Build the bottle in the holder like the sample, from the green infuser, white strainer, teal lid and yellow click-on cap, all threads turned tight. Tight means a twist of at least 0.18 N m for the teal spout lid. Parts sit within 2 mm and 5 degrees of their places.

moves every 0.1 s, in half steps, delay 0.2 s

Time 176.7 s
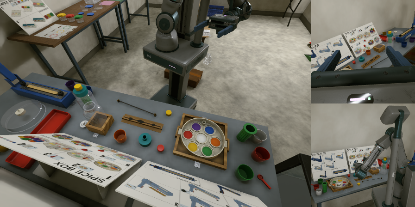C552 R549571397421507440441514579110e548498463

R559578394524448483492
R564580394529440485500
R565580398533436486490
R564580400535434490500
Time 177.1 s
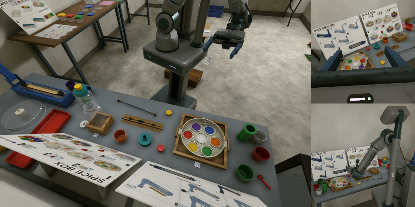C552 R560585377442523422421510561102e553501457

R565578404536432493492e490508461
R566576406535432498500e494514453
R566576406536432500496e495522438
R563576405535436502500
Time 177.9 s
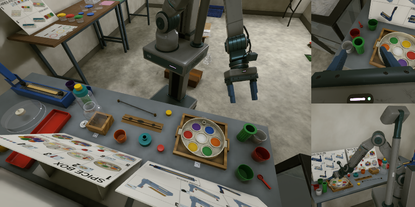C552 R585616338513564424401500484080e551509434

R530532449
R518516472
R507504489500498500500
hold
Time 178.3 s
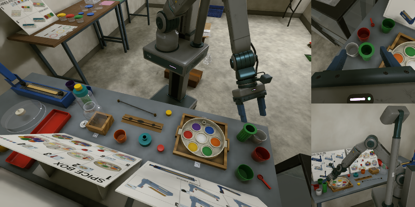C552 R592625325522569431405500469080e552519420

R500498500
hold
R499504498
R495516491
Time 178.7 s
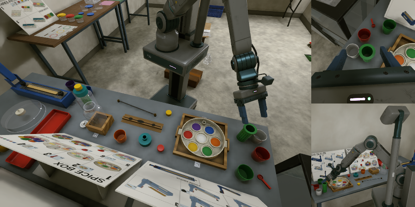C552 R593625324523569432405500468080e552521419

R492530484500500500490
R492538477
R497536480500500500488
R502528487
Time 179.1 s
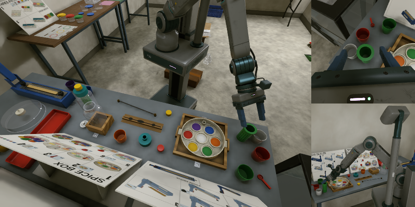C552 R592629322523569432405500469070e551523416

R503518490
R501508496
hold
hold
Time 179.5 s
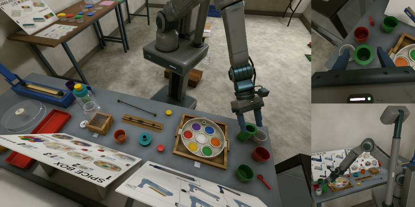C552 R592634320523569432405500469066e551527411

hold
R500500500500500500496
hold
R500500500500500500496
hold
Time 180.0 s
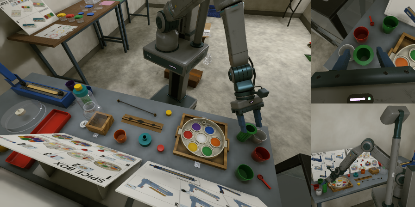C552 R592635319523569432405500469062e551528411

R500498500500500500496
hold
R500498500500500500496
hold
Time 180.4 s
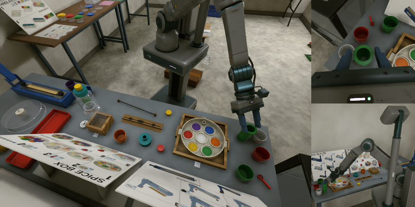C552 R592635319523569432405500469054e551528411

R500500500500500500496
hold
R499500503500500500496
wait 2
R500500500
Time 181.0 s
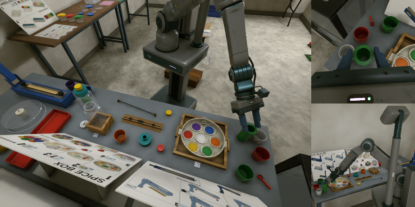C552 R592635319523569432405500469050e551528411

R500500500500500500505
hold
R498494501
R494474500
R484448502
R466420506
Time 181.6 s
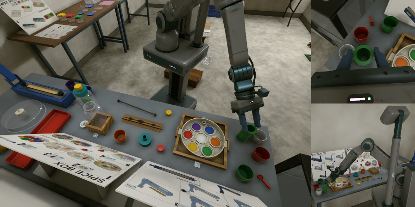C552 R592634319523569432405500469050e551528411

R446406511500504500500
R428404513500512500500
R416414513500522500500
R405426515500528500500
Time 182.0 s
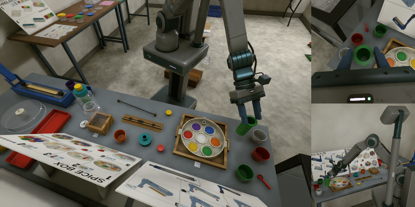C552 R586621320522569431405500469050e547518418

R395436517500532500500
R387446517500534500500
R383452519500538500500
R381460518501542502500
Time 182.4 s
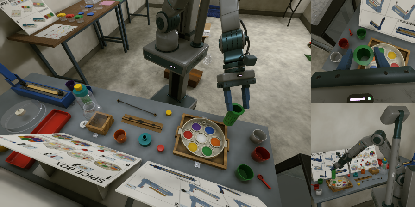C552 R567605324510569429401500486050e548509433

R380464520501544502500
R378470521499546503500
R374472522498546501500
R372476523498548501500
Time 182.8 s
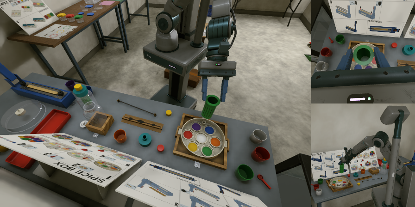C552 R541596328489570429401501517050e558508444

R372478523501548502500
R375484524501548502500e553554475
R375486524501546502500
R373488525500546500500
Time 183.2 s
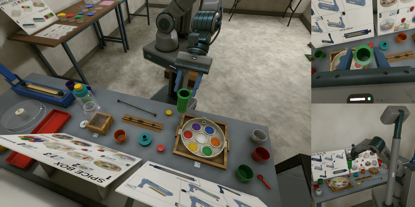C552 R519592332469569435410501543050e570516445

R375490524501544502500
R375492526501544502500
R376494528501542502500
R376496528500538500500
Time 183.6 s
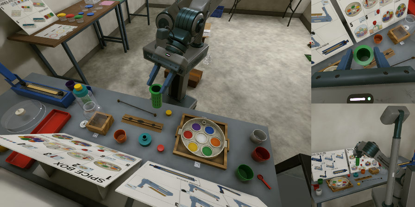C552 R491589338449570450430500572050e575525436

R377498525500534500500
R377498525500532500500
R380498526500528500500
R387498524498520501500
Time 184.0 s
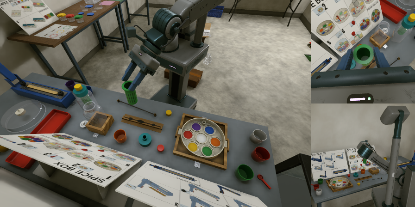C552 R469589343438570463449500586049e572533422

R399500520498514501500
R423500515
R448500510e459484487
R477498506e478486497
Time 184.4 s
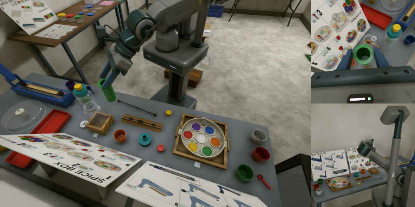C552 R444589348433569474464501593049e560535411

R492498503e494494500
hold
hold
R496500499
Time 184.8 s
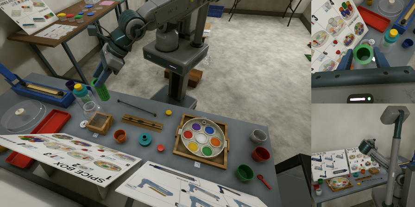C552 R440588349433569473463501593049e555533409

R479500495
R457500488
R436500481
R427502480
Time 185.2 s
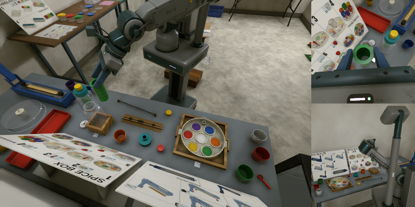C552 R439588349433569473463500593049e554533408

R436508481
R450516486
R474522492
R490526497
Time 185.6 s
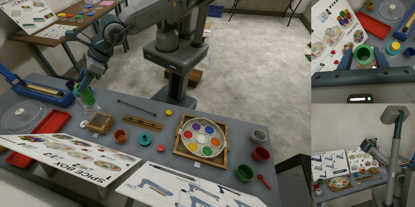C552 R425589345433570474464500593049e542534402

R500524500
R500520500
R499512503
R501506502
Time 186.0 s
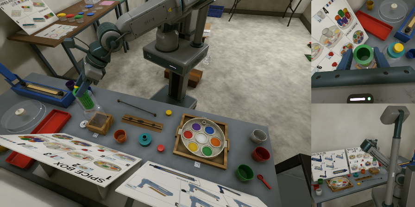C552 R422595344433569473463500593049e538535400

hold
hold
hold
R500516500
R500534500
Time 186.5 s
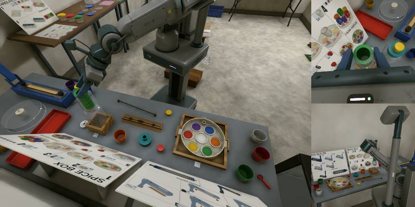C552 R422596344433569473463500593049e538535400

R498552501
R499556503e490510491
R499556503e488510491
R501550502e488508491
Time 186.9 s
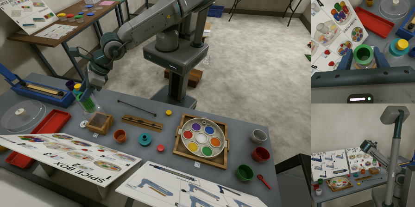C552 R422603344433569473463500593049e538537399

R500542500e491508493
R500534500e492506495
R500526500e494506496
R501518502e495502498
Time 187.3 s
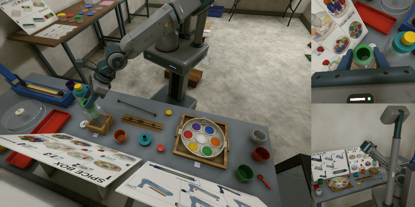C552 R422613344433569473463500593049e535539397

Re497500499
Re500500500
R500500500e500500500
hold
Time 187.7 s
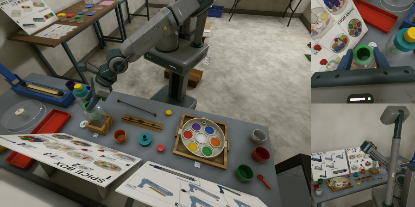C552 R422616344433569473463501593049e534539396

hold
hold
R500500500500500500517
hold
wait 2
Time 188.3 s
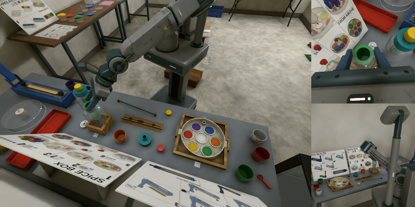C552 R422616344433569473463501593066e534540396

R503492501
R508480504e511492507
R518468508e524488513
R530462513e535484519
R532466512e537486521
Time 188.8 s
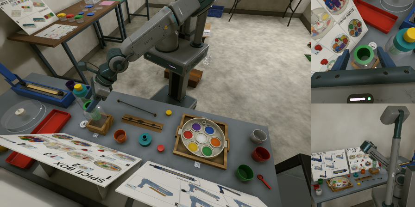C552 R423614344433569473463501593066e535539397

R525474510e529490515
R513484506e518496508
Re508498504
R503498501
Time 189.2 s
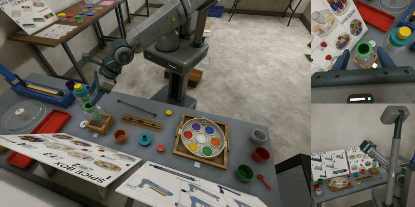C552 R428608347433569473463501593066e542536400

hold
hold
B504500500
B515500500
B532500500
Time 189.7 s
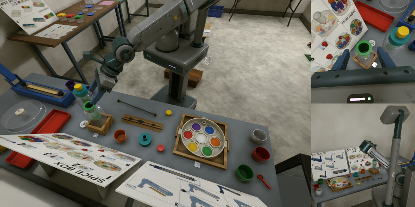C552 R429607347433569473463501593066e543536401

B547500500
B556500499
B558500499
B554500499
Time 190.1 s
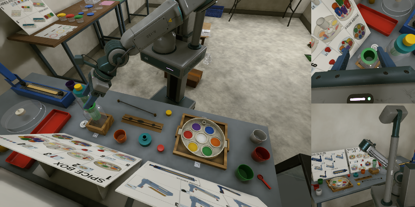C552 R423607339433569473463501593066e536536393

B544500500
B528500500
hold
hold
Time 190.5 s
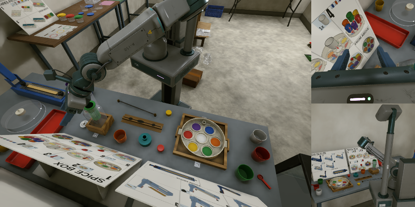C552 R408607322433569473464500593066e522536376

hold
hold
hold
hold
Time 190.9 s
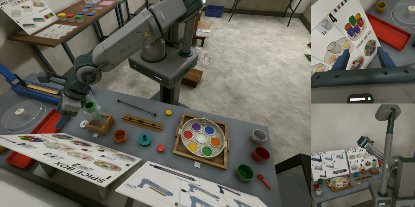C552 R407607321433569473463501593066e520536374

R486508497508494497500
R470518494519486495500
R457524492535474490500
R456524497546462486500
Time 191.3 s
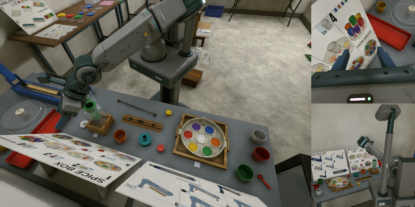C552 R407607321433569473463500593066e519536374

R458518500549452482500
R462516507548448480500
R466514512545446477500
R470514517542444474497
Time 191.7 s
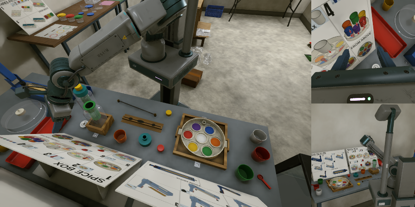C552 R397612320446582481441479578066e504536370

R473512520537442472500
R478512523532440471500
R484516525527438469500
R489518527522438467496
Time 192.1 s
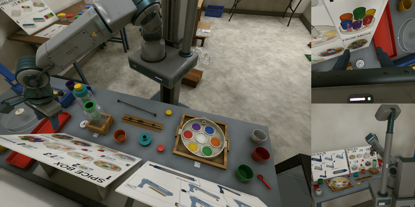C552 R391615323466594491413473542063e484534371

R491520529516436467500
R496520529511436466497
R499522528506436464500
R501522525502436463500
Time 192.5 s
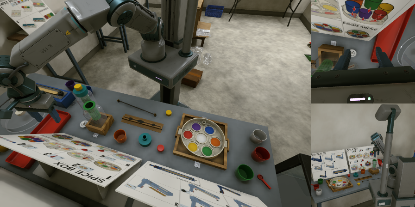C552 R389618327488599497401488503059e467536374

R503524526495436463500
R505526526491436463496
R505526526484438461500
R505528526479440461496
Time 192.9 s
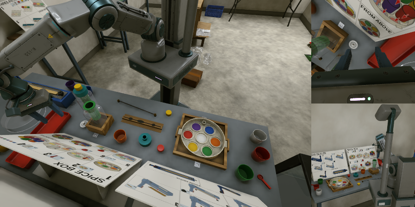C552 R389623333516599501412514455056e452540377

R507528525476442462500
R511528524472442463500
R511532524466446464500
R510534526461448463500
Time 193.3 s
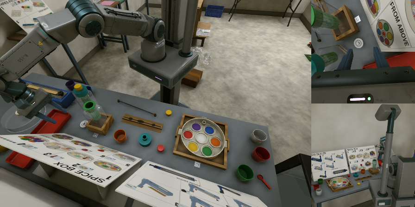C552 R390628339541591501445526421048e438548382

R510538526460454466500
R509538524462462471500
R508538523472476480500
R507532521486486490500
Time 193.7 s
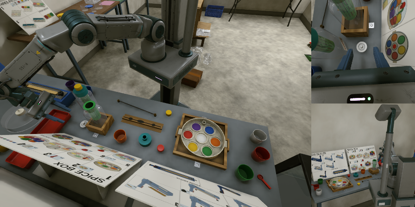C552 R392635344562578499482512402048e426558387

R504522511494494496500
R501508504
hold
hold
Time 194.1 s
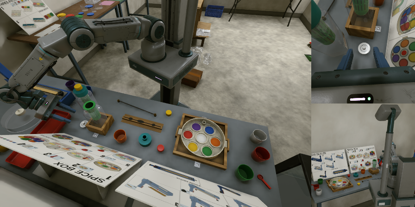C552 R393641347569572497495500400048e422563390

hold
R512514498
R523528498500502500496
R531540497
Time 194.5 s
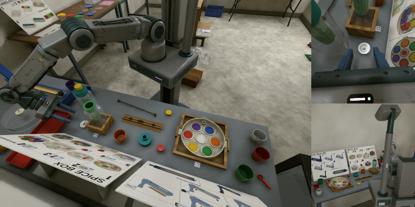C552 R393642347570572497495500400048e422563390

R531542497501500502496
R527540499
R523534498500500500496
R515526501
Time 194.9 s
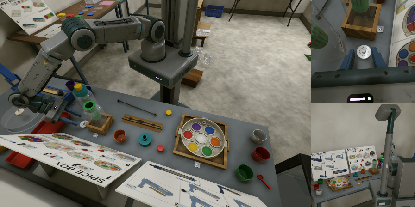C552 R399650347569572496495500400040e424563388

R509518501500500500496
hold
R502502499500500500496
hold
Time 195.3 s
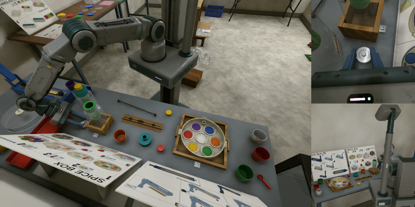C552 R402655347569572496495500400032e425564386

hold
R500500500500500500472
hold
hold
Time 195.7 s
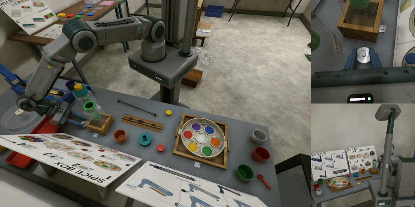C552 R402655347570572496495500400014e425564386

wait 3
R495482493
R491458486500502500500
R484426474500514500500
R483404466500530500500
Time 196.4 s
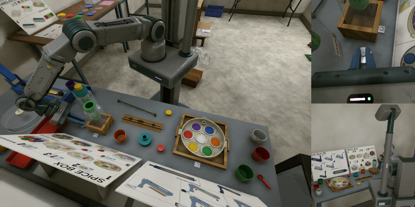C552 R402653346570572496495500400010e425564386

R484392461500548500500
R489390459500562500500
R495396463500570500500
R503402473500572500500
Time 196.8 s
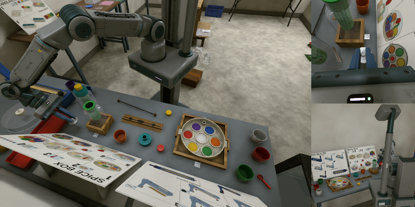C552 R399634339566572480471500404011e427553389

R514410486500572500500
R527418499500572500500
R542434517499572498500
R553452536500572500500
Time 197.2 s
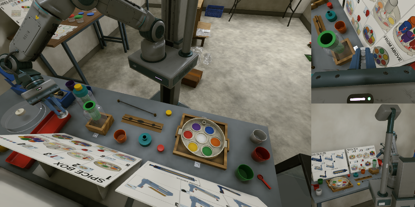C552 R400615334549572451429500430010e437530396

R565474555500572500500
R571490566502568499500
R566504572502556499500
R558512566502542499500
